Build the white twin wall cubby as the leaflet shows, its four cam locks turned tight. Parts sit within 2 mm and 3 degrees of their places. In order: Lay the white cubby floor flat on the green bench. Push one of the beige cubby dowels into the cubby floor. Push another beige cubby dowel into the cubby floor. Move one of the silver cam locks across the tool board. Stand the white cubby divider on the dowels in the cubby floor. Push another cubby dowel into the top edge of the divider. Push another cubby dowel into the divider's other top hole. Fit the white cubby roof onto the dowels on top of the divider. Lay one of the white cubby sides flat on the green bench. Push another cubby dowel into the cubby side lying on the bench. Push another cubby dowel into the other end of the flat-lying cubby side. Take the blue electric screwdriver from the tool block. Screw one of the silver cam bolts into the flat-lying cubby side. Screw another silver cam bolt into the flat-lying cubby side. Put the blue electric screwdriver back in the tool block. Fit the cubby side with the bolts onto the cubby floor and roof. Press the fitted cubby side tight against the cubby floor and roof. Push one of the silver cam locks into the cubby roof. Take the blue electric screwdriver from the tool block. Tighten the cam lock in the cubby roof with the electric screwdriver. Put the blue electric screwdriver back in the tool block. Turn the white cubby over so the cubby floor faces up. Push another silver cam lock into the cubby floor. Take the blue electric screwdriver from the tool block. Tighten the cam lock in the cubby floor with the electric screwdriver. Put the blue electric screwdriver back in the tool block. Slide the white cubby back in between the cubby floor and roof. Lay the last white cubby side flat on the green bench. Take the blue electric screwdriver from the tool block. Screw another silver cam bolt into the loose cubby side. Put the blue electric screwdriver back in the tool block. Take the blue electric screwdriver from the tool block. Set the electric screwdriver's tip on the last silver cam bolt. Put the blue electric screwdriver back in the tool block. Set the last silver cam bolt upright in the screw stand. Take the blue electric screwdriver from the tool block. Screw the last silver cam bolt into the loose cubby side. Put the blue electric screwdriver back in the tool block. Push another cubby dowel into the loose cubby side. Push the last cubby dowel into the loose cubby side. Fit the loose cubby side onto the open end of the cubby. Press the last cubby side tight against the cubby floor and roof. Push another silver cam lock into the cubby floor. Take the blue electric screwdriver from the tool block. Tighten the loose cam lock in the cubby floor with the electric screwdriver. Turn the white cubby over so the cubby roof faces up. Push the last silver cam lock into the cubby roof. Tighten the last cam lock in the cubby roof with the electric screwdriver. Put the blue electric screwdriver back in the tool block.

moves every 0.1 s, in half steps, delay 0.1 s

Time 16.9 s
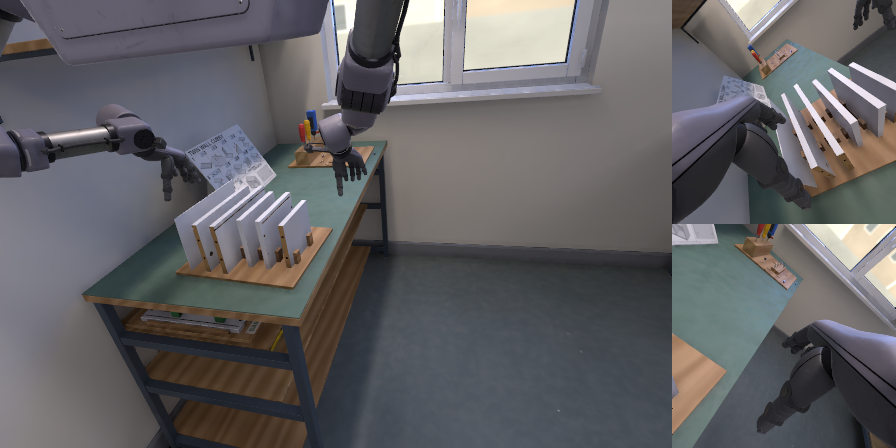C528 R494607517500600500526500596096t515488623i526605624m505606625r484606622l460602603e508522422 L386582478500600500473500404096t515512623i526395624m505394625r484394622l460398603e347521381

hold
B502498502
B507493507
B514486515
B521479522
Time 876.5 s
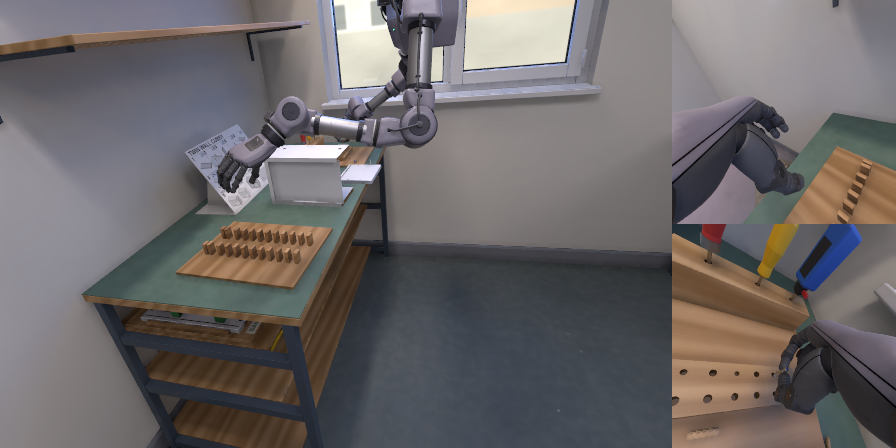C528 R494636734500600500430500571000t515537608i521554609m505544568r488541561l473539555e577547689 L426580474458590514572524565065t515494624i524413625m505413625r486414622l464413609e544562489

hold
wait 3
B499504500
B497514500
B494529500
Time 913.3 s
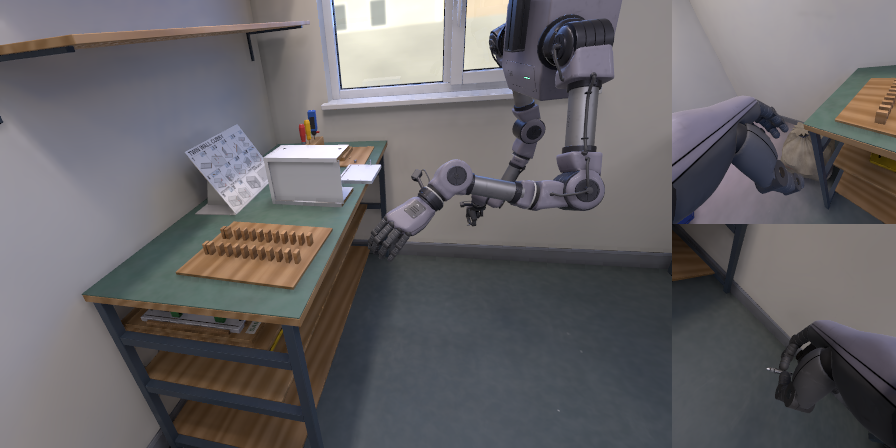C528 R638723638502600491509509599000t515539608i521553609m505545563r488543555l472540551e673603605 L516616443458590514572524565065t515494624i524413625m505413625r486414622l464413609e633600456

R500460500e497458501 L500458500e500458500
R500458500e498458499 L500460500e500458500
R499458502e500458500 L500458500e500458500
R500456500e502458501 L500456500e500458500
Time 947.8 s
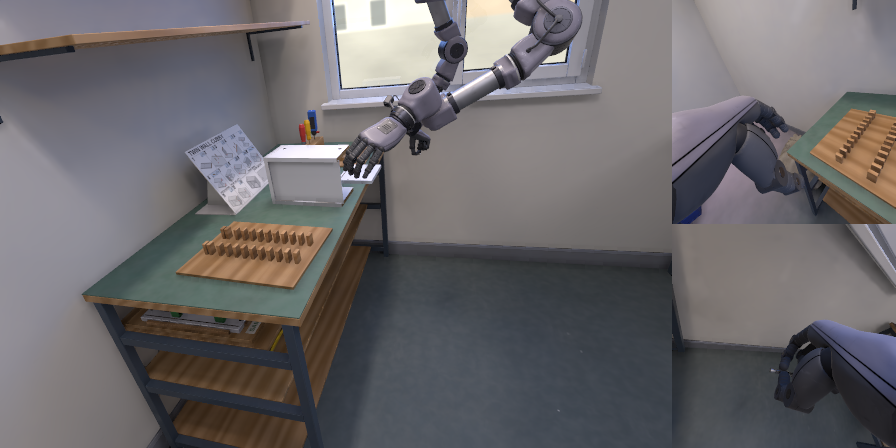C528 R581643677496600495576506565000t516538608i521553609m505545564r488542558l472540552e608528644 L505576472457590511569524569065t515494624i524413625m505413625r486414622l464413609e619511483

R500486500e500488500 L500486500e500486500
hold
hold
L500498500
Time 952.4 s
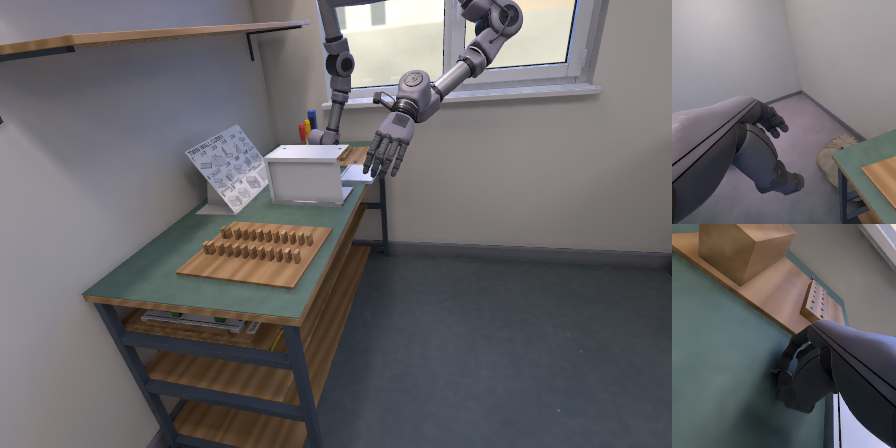C528 R473654672500600496532504595000t515538608i521553609m505545564r488542558l472540552e499532647 L512574456457590488524524594065t515494624i524413625m505413625r486414622l464413609e604509524

hold
hold
Rt500501500i500498499
Rt501500500i500499500
Rt500499500i500501500
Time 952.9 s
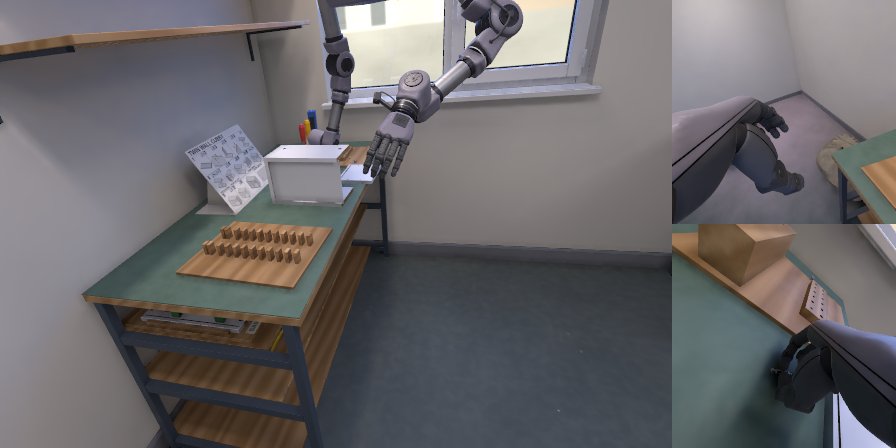C528 R473654672500600496532504595000t515538608i521553609m505545564r488542558l472540552e499532647 L512574456457590488524524594065t515494624i524413625m505413625r486414622l464413609e604509524

hold
Rt500499500i500502500
Rt500498500i500502500
Rt500495500i501505500m500500501
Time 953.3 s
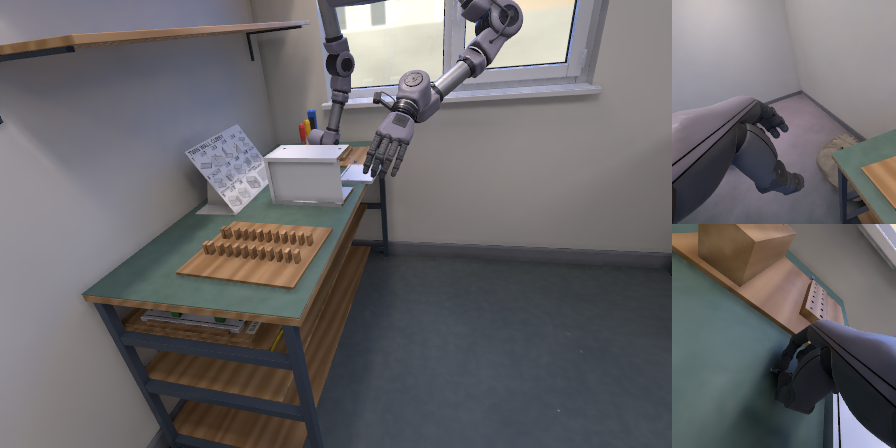C528 R473654672500600496532504595000t516537608i522555609m505545564r488542558l472540552e500532647 L512574456457590488524524594065t515494624i524413625m505413625r486414622l464413609e604509524

Rt500494500i501506500m500499505r500499504l500499504
Rt500496500m500499507r500499505l501498505
Ri500503500m500499507r500499506l501498506
Rm500500505r500499505l500499504
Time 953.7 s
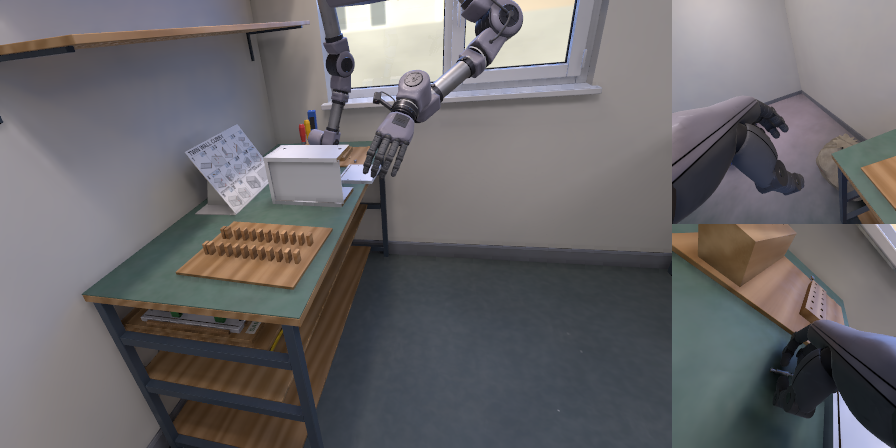C528 R473654672500600496532504595006t515531608i522561609m505544571r489541562l473538557e499532647 L512574456457590488524524594065t515494624i524413625m505413625r486414622l464413609e604509524

Rm500500503
Rm500500502
Rl500500501
R500496500
R500490500
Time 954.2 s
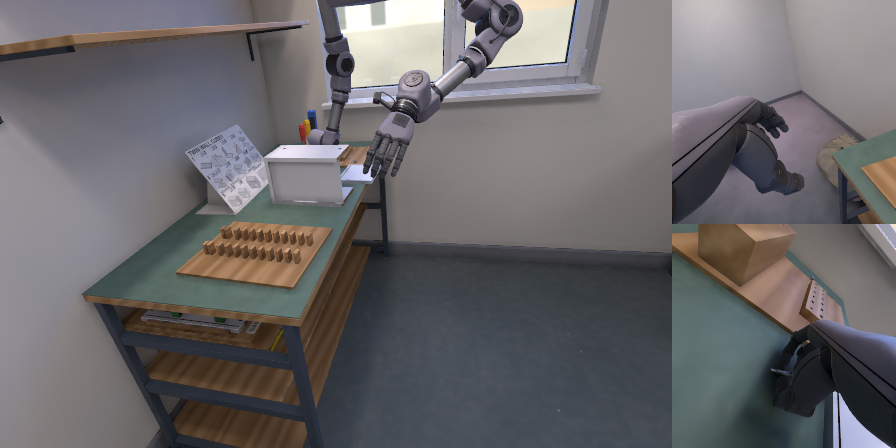C528 R473653672500600496532504595006t515531608i522562609m505544574r489540566l473538559e500532647 L512574456457590488524524594065t515494624i524413625m505413625r486414622l464413609e604509524

R500484500
R500480500
R500472500
R500460500
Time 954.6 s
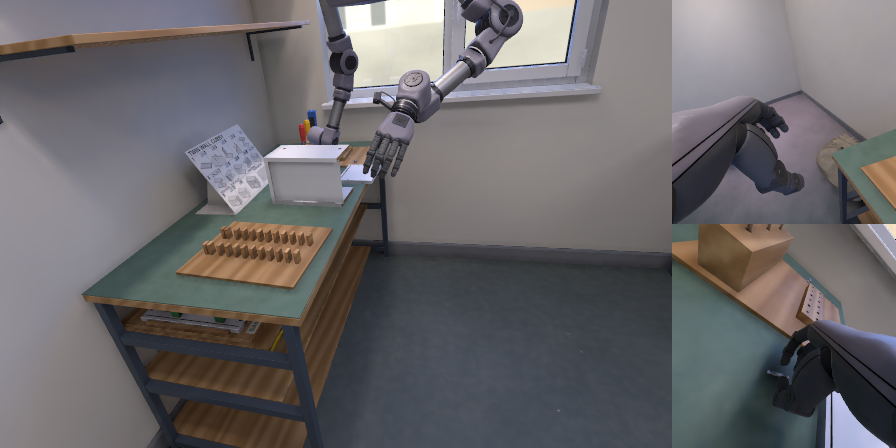C528 R473649672500600496532504595006t515531608i522562609m505544574r489540566l473538559e505530651 L512574456457590488524524594065t515494624i524413625m505413625r486414622l464413609e604509524

R499456502
R500456500
R500466500
R500480500
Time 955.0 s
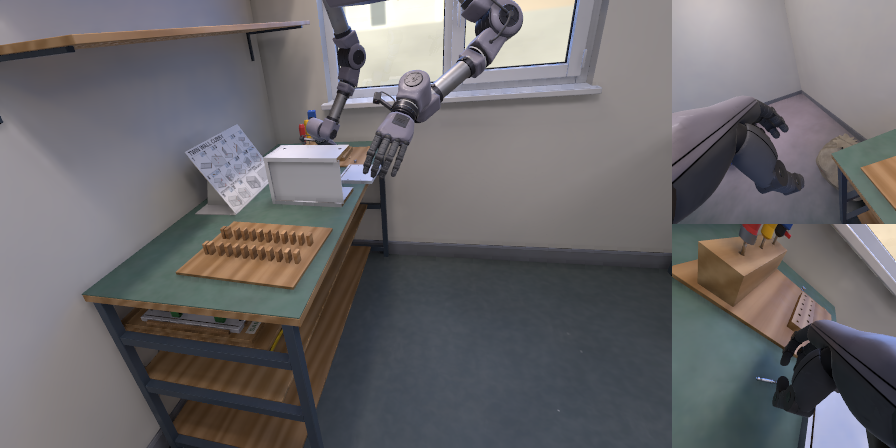C528 R473640672500600496532504595006t515531608i522562609m505544574r489540566l473538559e513526657 L512574456457590488524524594065t515494624i524413625m505413625r486414622l464413609e604509524

R500492500
R500496500
hold
hold
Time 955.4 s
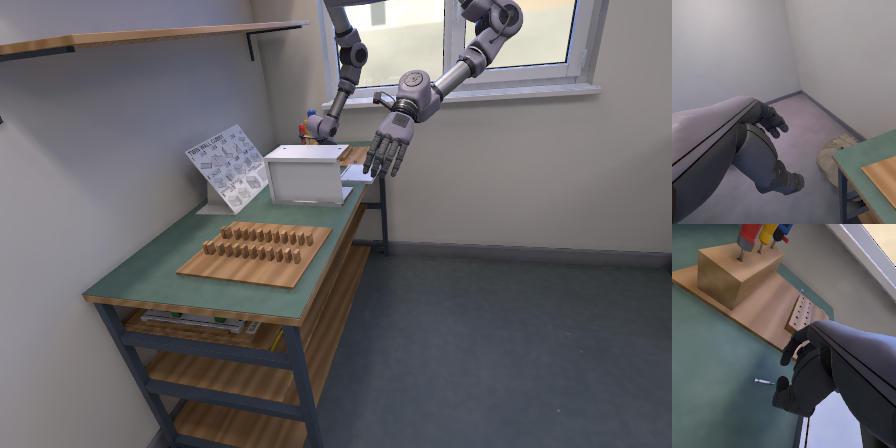C528 R473639672500600496532504595006t515531608i522562609m505544574r489540566l473538559e514526657 L512574456457590488524524594065t515494624i524413625m505413625r486414622l464413609e604509524

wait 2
R472478495503486497500
R445454492505472493500
R432446491504466491500
R434446492505466489500
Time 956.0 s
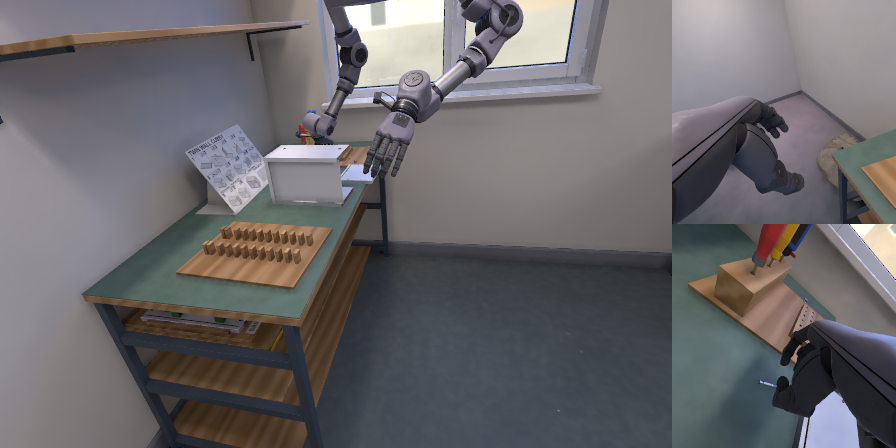C528 R466632671504600499519501598006t515531608i522562609m505544574r489540566l473538559e514525659 L512574456457590488524524594065t515494624i524413625m505413625r486414622l464413609e604509524

R433448490504466491500
R431446489504466491500
R435446490504466491500
R437448491504466491500
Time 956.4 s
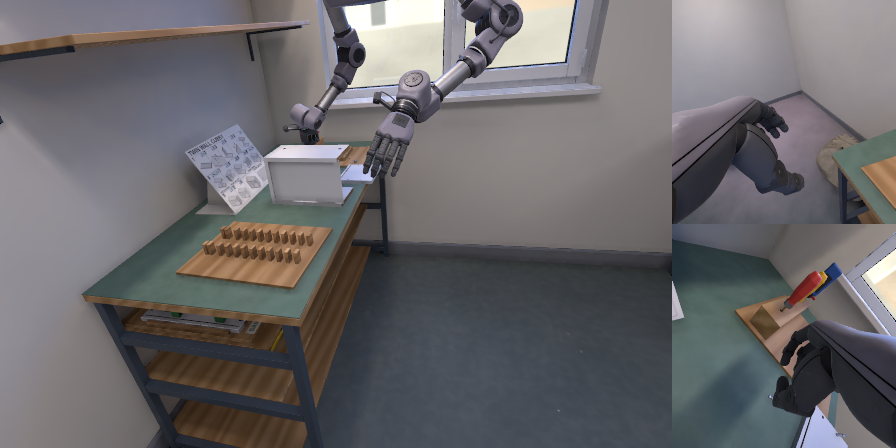C528 R452621669511599503494497600006t515531608i522562609m505544574r489540566l473538559e511526661 L512574456457590488524524594065t515494624i524413625m505413625r486414622l464413609e604509524

R433446490504464491500
R431446489504466491500
R433446490504466491500
R435446490504466491500
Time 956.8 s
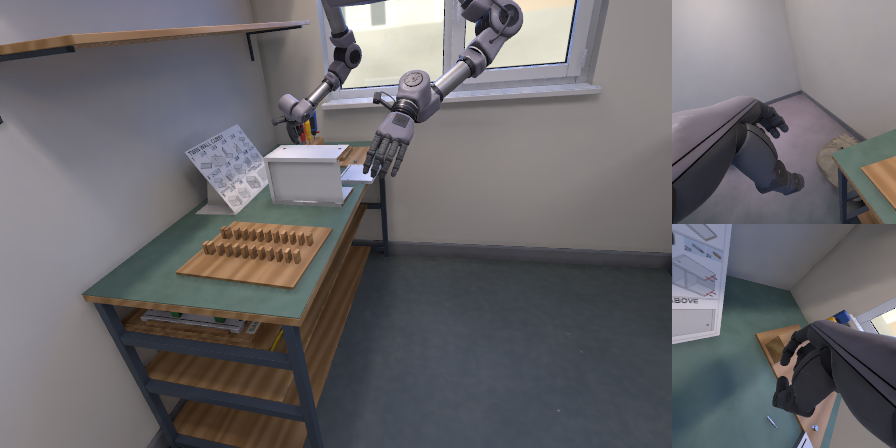C528 R437609667516598510469496595006t515531608i522562609m505544574r489540566l473538559e506526664 L512574456457590488524524594065t515494624i524413625m505413625r486414622l464413609e604509524

R435446490504466491500
R433446490504466491500
R435448490506466492500
R437448489506466492500
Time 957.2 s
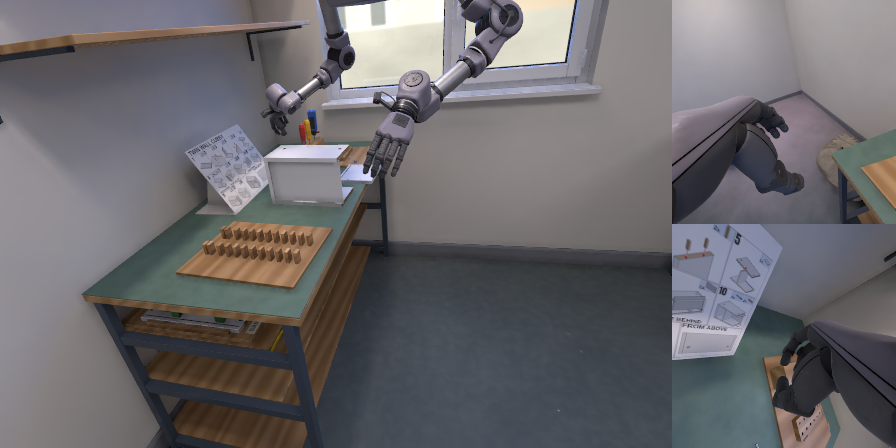C528 R423597665520596517445496584006t515531608i522562609m505544574r489540566l473538559e499527666 L512574456457590488524524594065t515494624i524413625m505413625r486414622l464413609e604509524

R437446489504466491500
R437446491504466491500
R433446490504466491500
R437448489504466491500
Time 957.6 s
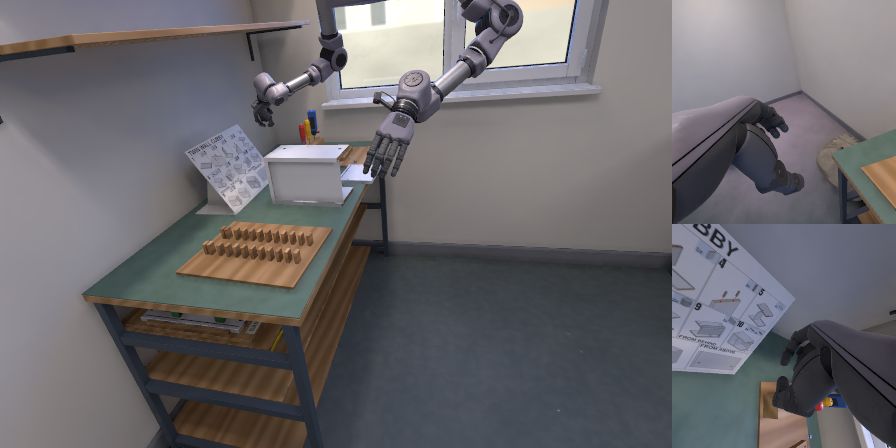C528 R410585663521594526426498567006t515531608i522562609m505544574r489540566l473538559e490526669 L512574456457590488524524594065t515494624i524413625m505413625r486414622l464413609e604509524

R436446488504466491500
R441450491504470491500
R464470494502480494500
R487488499
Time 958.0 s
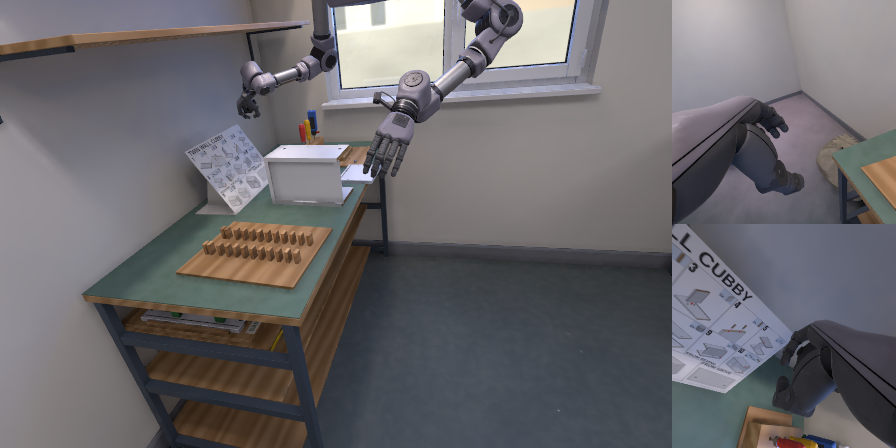C528 R397574661520592534412502548006t515531608i522562609m505544574r489540566l473538559e481525672 L512574456457590488524524594065t515494624i524413625m505413625r486414622l464413609e604509524

R502500501
hold
B499501499
B494504493
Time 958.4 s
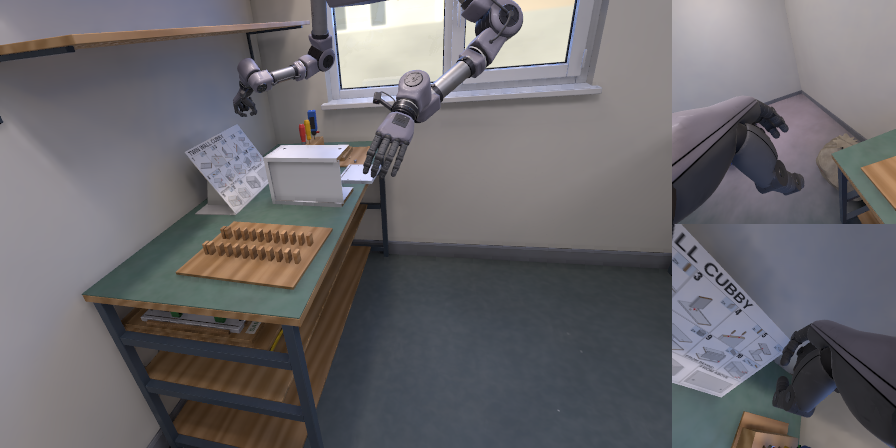C528 R396574661520592534411502546006t515531608i522562609m505544574r489540566l473538559e481525672 L512574456457590488524524594065t515494624i524413625m505413625r486414622l464413609e604509524

B486509482
B475516468
B466523456
B458529446
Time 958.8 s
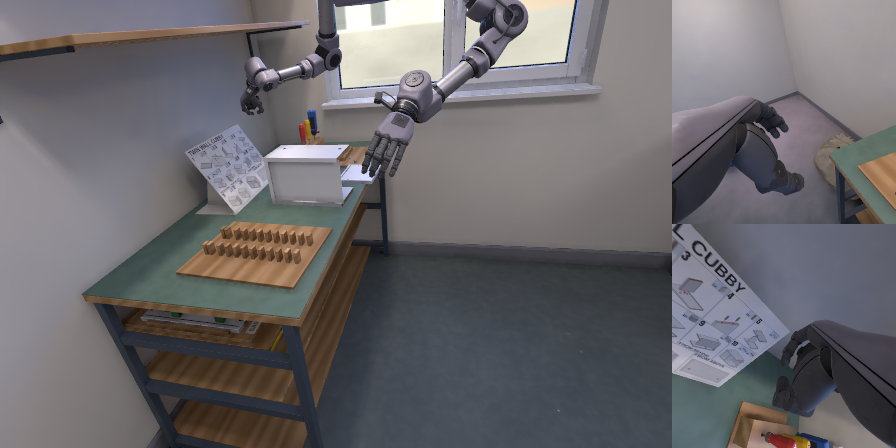C528 R410574669522592533415502552006t515531608i522562609m505544574r489540566l473538559e499525675 L512574457457590491530524592065t515494624i524413625m505413625r486414622l464413609e610509517

B452534439
B449536434
B448537432
R498500499 B447538430
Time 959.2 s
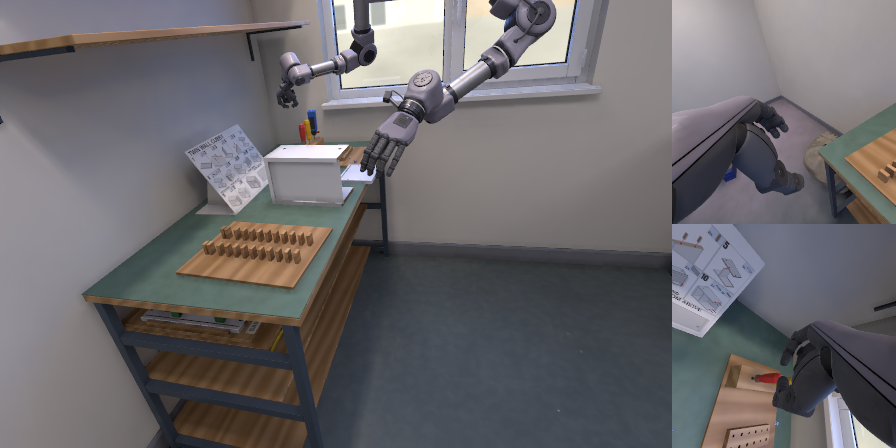C528 R451574687528592528426502567006t515531608i522562609m505544574r489540566l473538559e542525676 L512574460456590499547524585065t515494624i524413625m505413625r486414622l464413609e620509500

B450537434
B454533440
B460528448
B467522458
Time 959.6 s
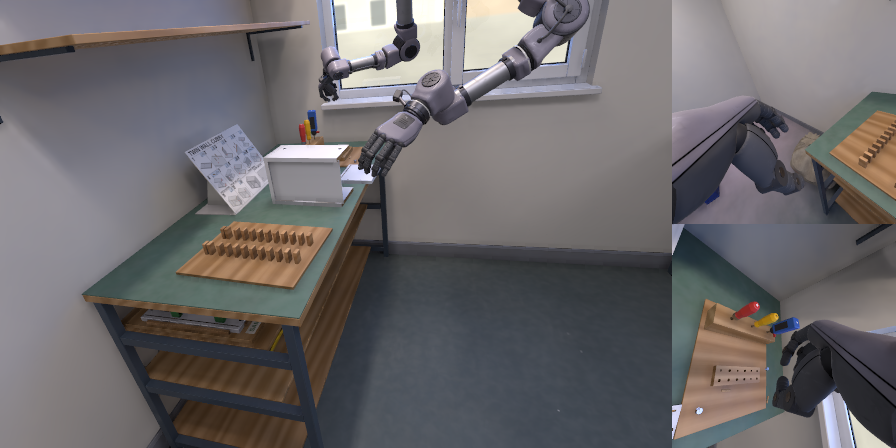C528 R497574696533592522440502580006t515531608i522562609m505544574r489540566l473538559e582525669 L514574462456590507562524575065t515494624i524413625m505413625r486414622l464413609e626509482

B477516470
B487509483
hold
hold
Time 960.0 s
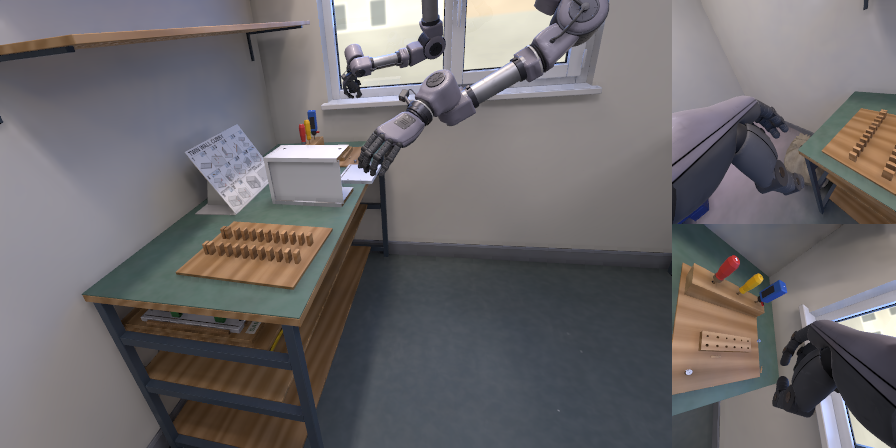C528 R516574697534592519446502584006t515531608i522562609m505544574r489540566l473538559e594525665 L514574462457590511568524570065t515494624i524413625m505413625r486414622l464413609e627509475

hold
hold
hold
hold
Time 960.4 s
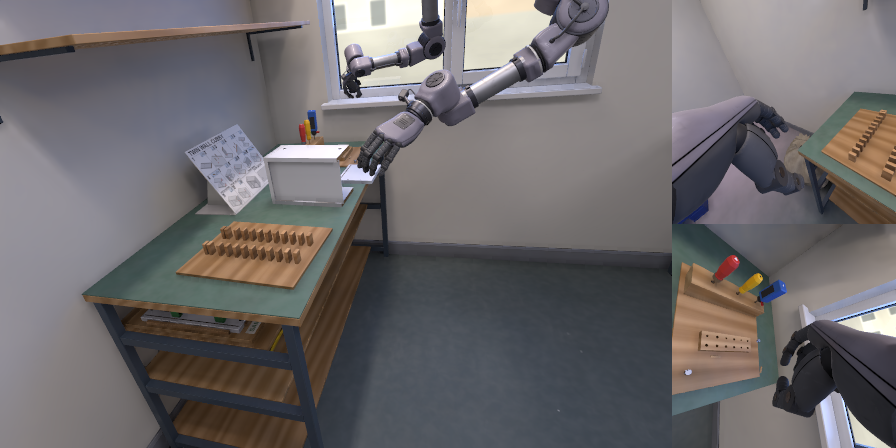C528 R515574698534592520446502584006t515531608i522562609m505544574r489540566l473538559e593525665 L514574463457590511567524570065t515494624i524413625m505413625r486414622l464413609e627509476

R500502500 L500502500
R500508500e500508500 L500508500e500508500
R500518500e500518500 L500518500e500518500
R500526500e500528500 L500528500e501528498
R500534500e500536500 L500536500e501536498
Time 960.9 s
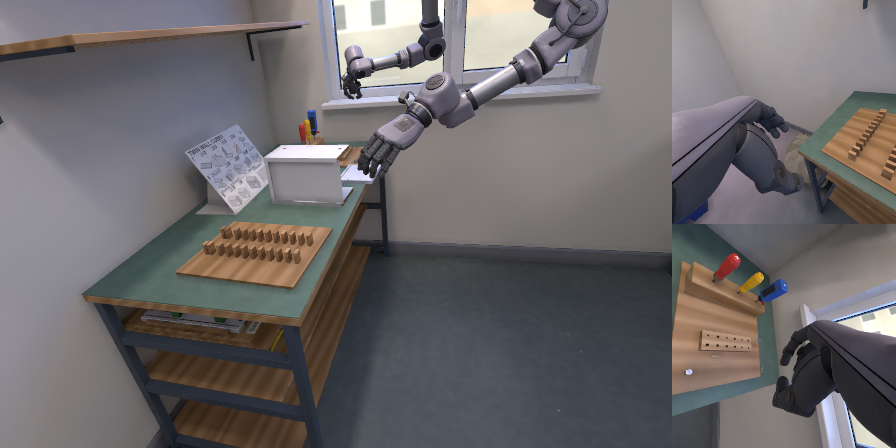C528 R515577698534592520446502584006t515531608i522562609m505544574r489540566l473538559e593529665 L514577463457590511567524570065t515494624i524413625m505413625r486414622l464413609e627513476

R500544500e500542500 L500544500e499542502
R500552500e500544496 L500552500e498548506
R500550500e500544496 L500550500e498546504
R500546500e501542498 L500546500e499544502
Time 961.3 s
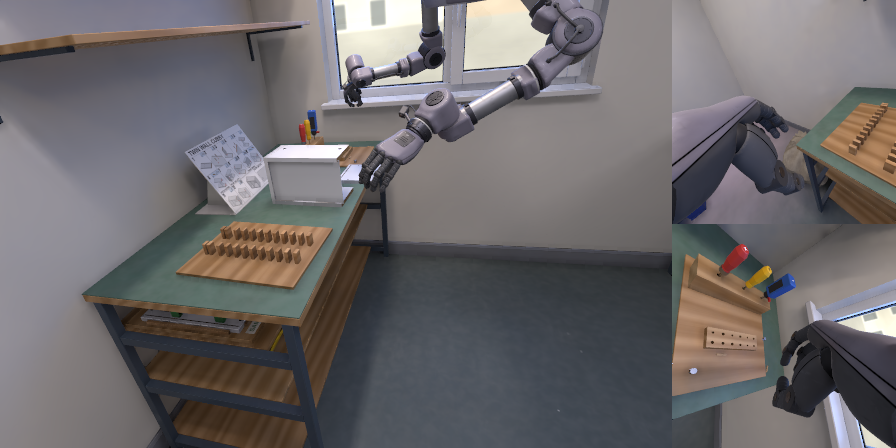C528 R515587698534592520446502584006t515531608i522562609m505544574r489540566l473538559e593538665 L514587463457590511567524570065t515494624i524413625m505413625r486414622l464413609e627523477

R500540500e500542500 L500540500e501540498
R500540500e500542500 L500538500e501540498
R500542500e500542500 L500540500e501540498
R500544500e501542498 L502544501e500542500
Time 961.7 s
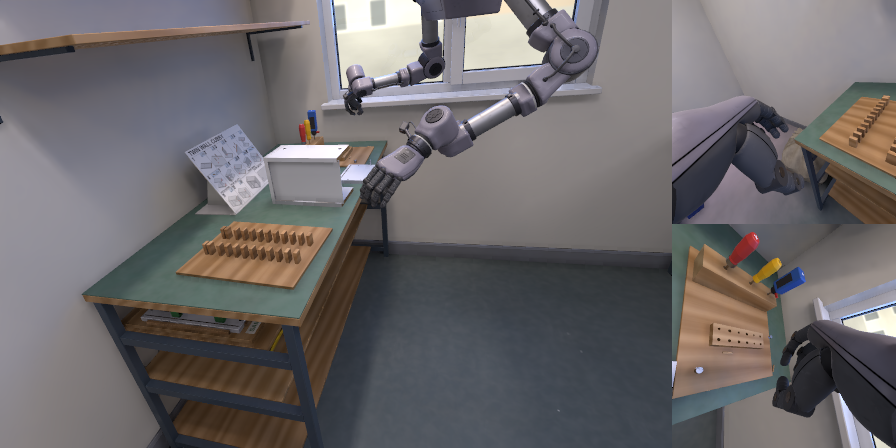C528 R515596698534592520446502584006t515531608i522562609m505544574r489540566l473538559e593547665 L514596463457590511567524570065t515494624i524413625m505413625r486414622l464413609e627532477

R500542500e500542500 L500542500e500542500
R500542500e500542500 L500542500e500542500
R500540500e502542501 L500540500e501540498
R500540500e500542500 L500540500e500540500
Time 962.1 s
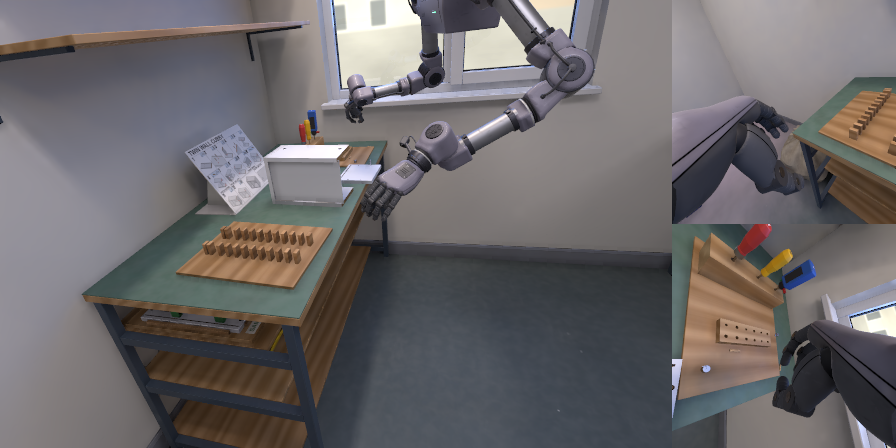C528 R515606698534592520446502584006t515531608i522562609m505544574r489540566l473538559e593556664 L514605463457590511567524570065t515494624i524413625m505413625r486414622l464413609e627541477

R500538500e500540500 L500538500e501540498
R500540500e500540500 L500540500e500540500
R500542500e500540500 L500542500e500542500
R500542500e500542500 L500542500e500542500
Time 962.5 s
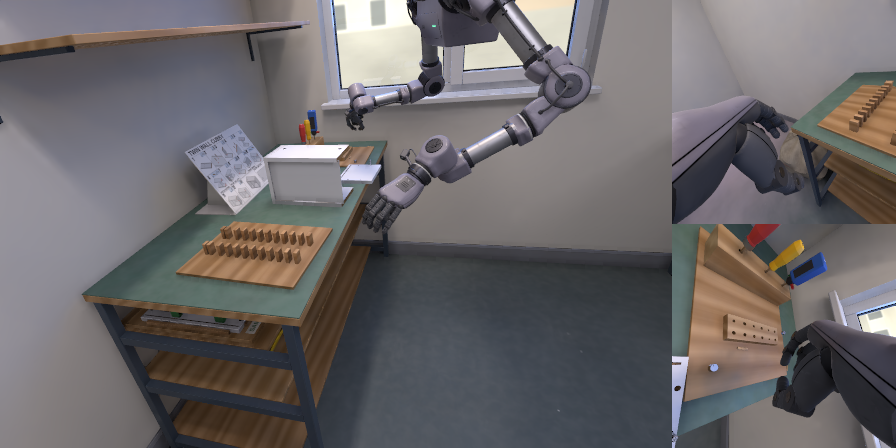C528 R515614698534592520446502584006t515531608i522562609m505544574r489540566l473538559e593565664 L514614463457590511567524570065t515494624i524413625m505413625r486414622l464413609e627550477

R500540500e500542500 L500540500e501540498
R500540500e500542500 L500540500e500540500
R500540500e500540500 L500540500e500540500
R500542500e500540500 L500542500e500542500
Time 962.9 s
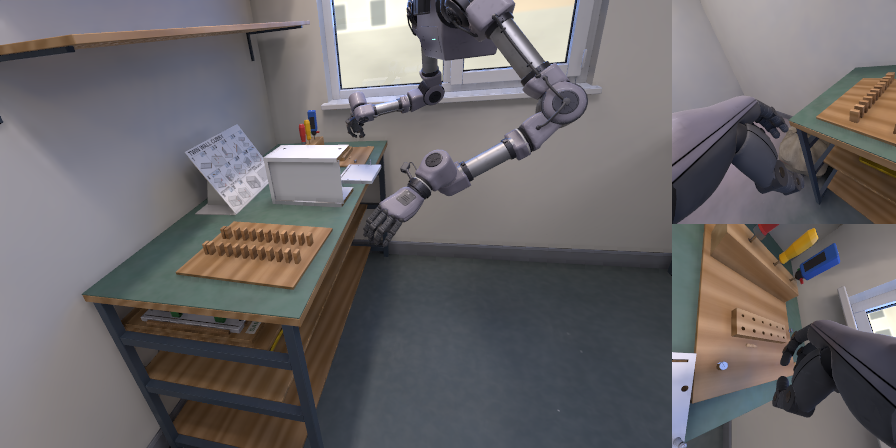C528 R515623698534592520446502584006t515531608i522562609m505544574r489540566l473538559e593574665 L514623463457590511567524570065t515494624i524413625m505413625r486414622l464413609e627558477

R500542500e500542500 L500542500e500542500
R500540500e502542501 L500540500e501540498
R500532500e500540504 L500532500e502536494
R500522500e501532507 L500522500e503528493
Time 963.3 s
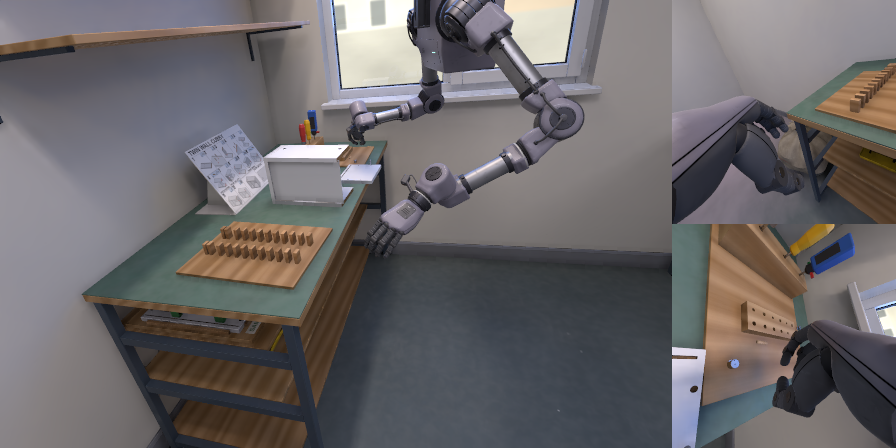C528 R515632698534592520446502584006t515531608i522562609m505544574r489540566l473538559e593583665 L514631463457590511567524570065t515494624i524413625m505413625r486414622l464413609e627567476

R500514500e501520503 L500514500e502518496
hold
hold
R500502500
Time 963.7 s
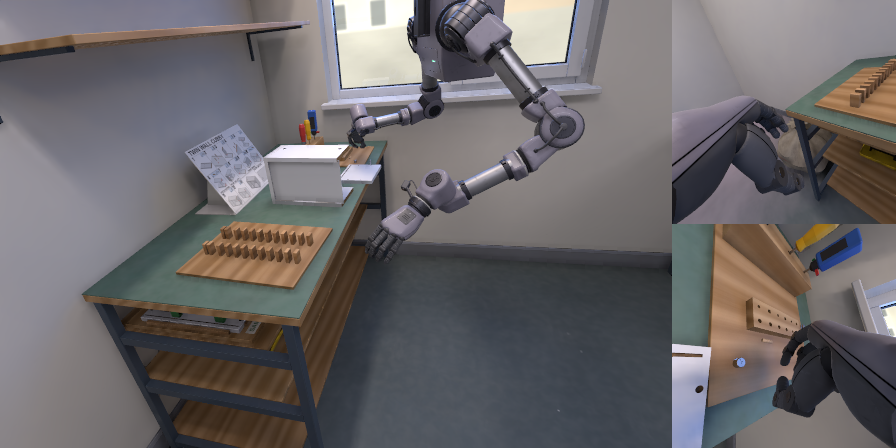C528 R515634698534592520446502584006t515531608i522562609m505544574r489540566l473538559e593585665 L514633463457590511567524570065t515494624i524413625m505413625r486414622l464413609e627569475

L500502500
hold
R496502498498494499500
R486504492496480500500
R477504486494468500500
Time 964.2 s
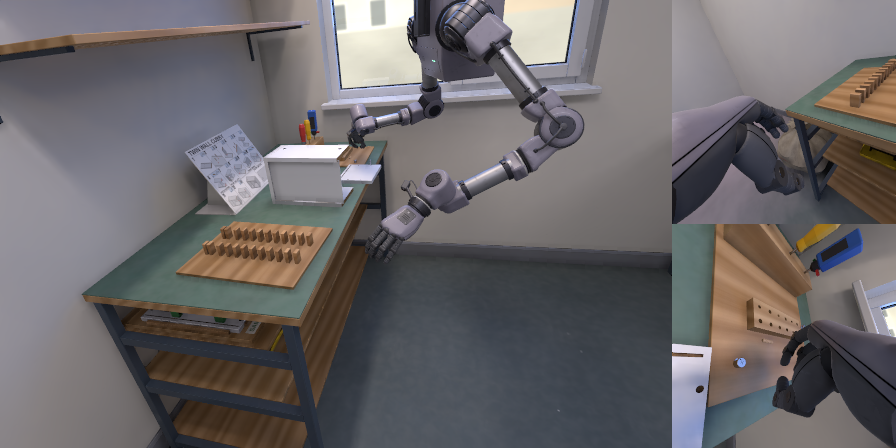C528 R514634697534592520443503582006t515531608i522562609m505544574r489540566l473538559e594585666 L514634463457590511567524570065t515494624i524413625m505413625r486414622l464413609e627569476

R476504484492464499500
R476504484491464501500
R474506485491464501500
R474506485491462501500
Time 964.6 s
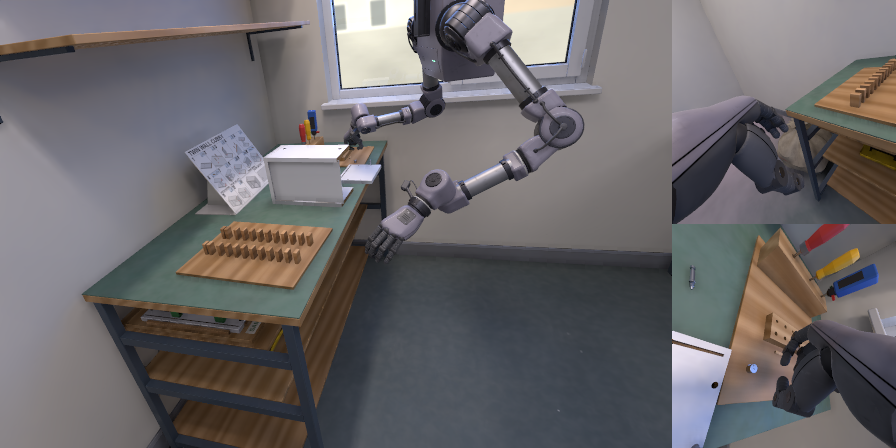C528 R509635694528593523424508564006t515531608i522562609m505544574r489540566l473538559e595584667 L514634463457590511567524570065t515494624i524413625m505413625r486414622l464413609e627569476

R476506486491464501500
R477504486491464501500
R476504486491462501500
R474504485491464501500
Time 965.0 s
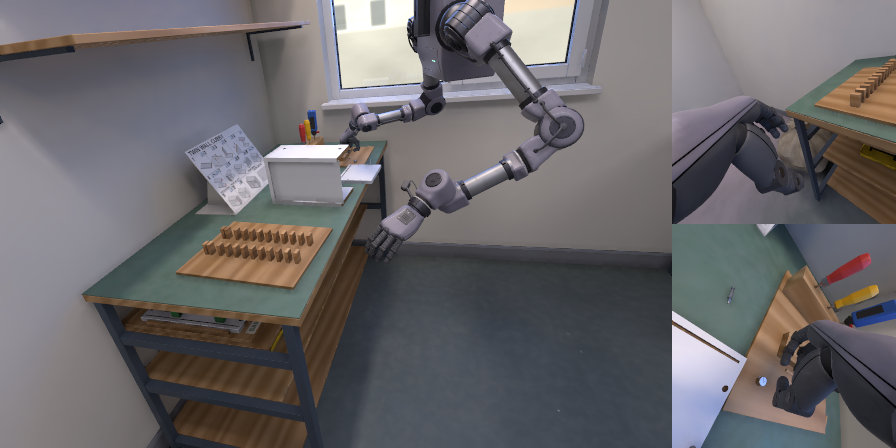C528 R503636691522594524409511540006t515531608i522562609m505544574r489540566l473538559e596582671 L514634463457590511567524570065t515494624i524413625m505413625r486414622l464413609e627569476

R474504485489464500500
R474504485489464500500
R474504485491462501500
R476506486491462501500
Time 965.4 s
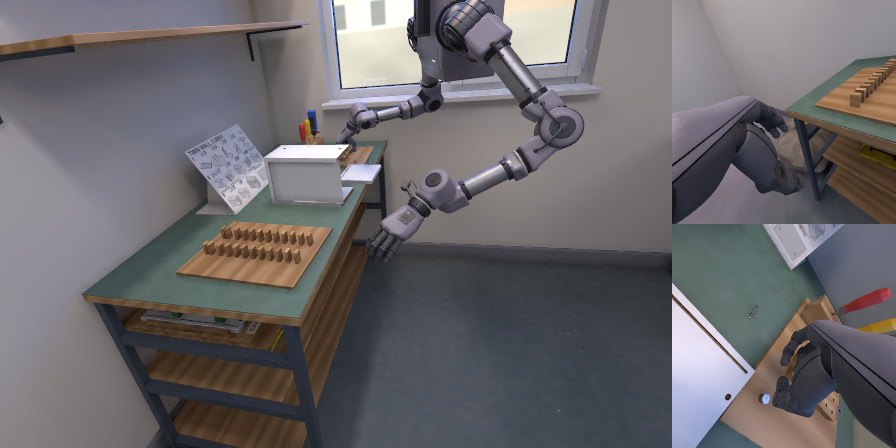C528 R497637687516596523402513513006t515531608i522562609m505544574r489540566l473538559e594580675 L514634463457590511567524570065t515494624i524413625m505413625r486414622l464413609e627569476

R476506486491464501500
R476504486492464499500
R474504485492464499500
R473504487491464501500
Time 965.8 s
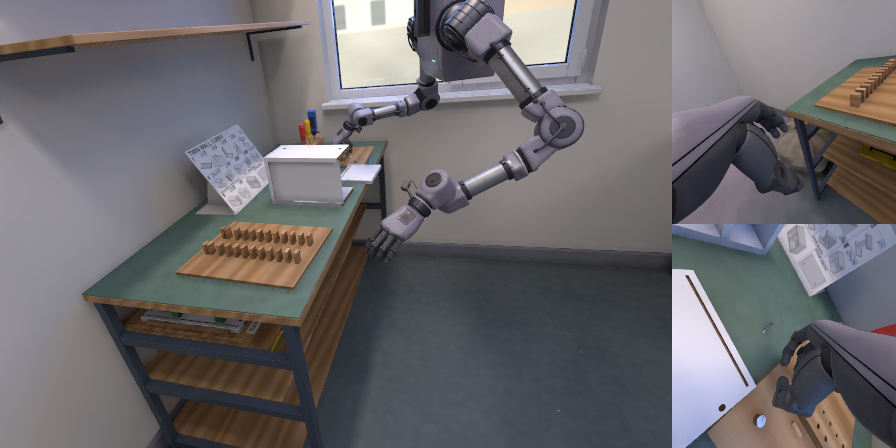C528 R492639684511597521402514485006t515531608i522562609m505544574r489540566l473538559e590578678 L514634463457590511567524570065t515494624i524413625m505413625r486414622l464413609e627569476

R475506487489464500500
R476504486489464500500
R476504486491464501500
R476504486492464499500
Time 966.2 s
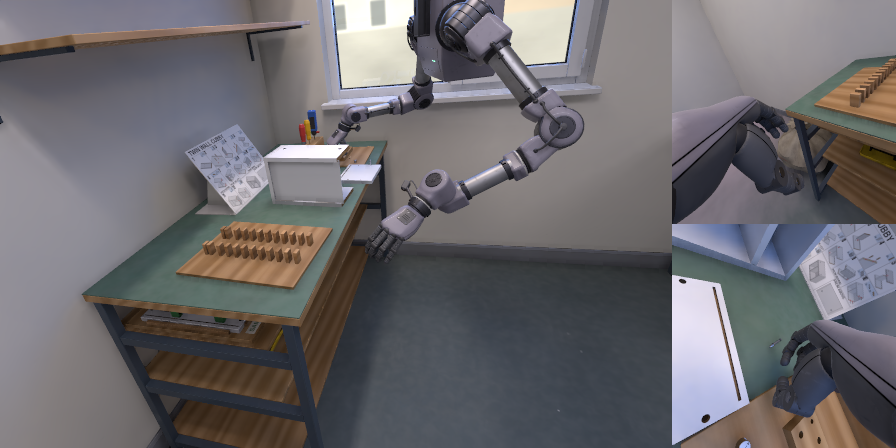C528 R486640681506599516410512459006t515531608i522562609m505544574r489540566l473538559e583577681 L514634463457590511567524570065t515494624i524413625m505413625r486414622l464413609e627569476

R475504487492462499500
R473504487491462501500
R473504487491464501500
R474504485491464501500
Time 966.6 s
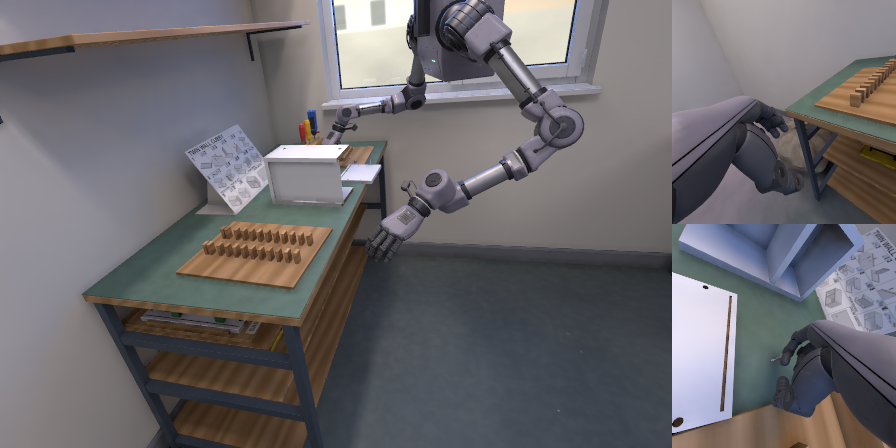C528 R480641678502599511425509435006t515531608i522562609m505544574r489540566l473538559e574578681 L514634463457590511567524570065t515494624i524413625m505413625r486414622l464413609e627569476

R474506485492462499500
R475506487492462499500
R475506487492464499500
R476508490492468499500
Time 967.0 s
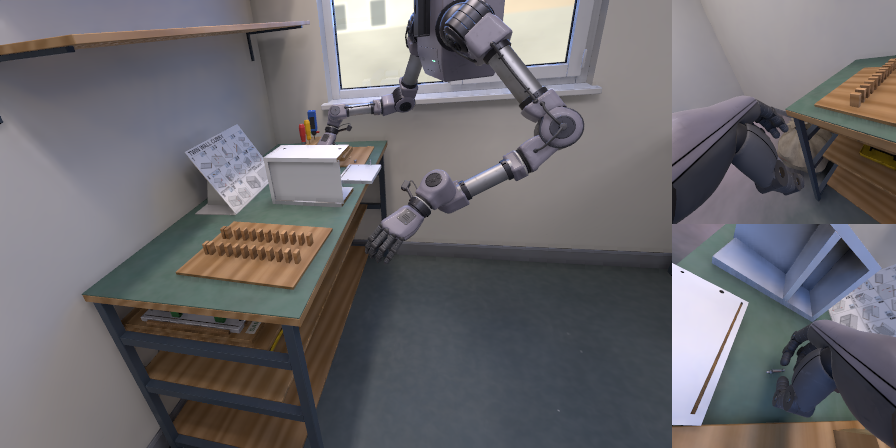C528 R475642674500600505446505416006t515531608i522562609m505544574r489540566l473538559e561578677 L514634463457590511567524570065t515494624i524413625m505413625r486414622l464413609e627569476

R477512488494470500500
R480516490494474500500
R490524494496484498500
R496526498500494500500
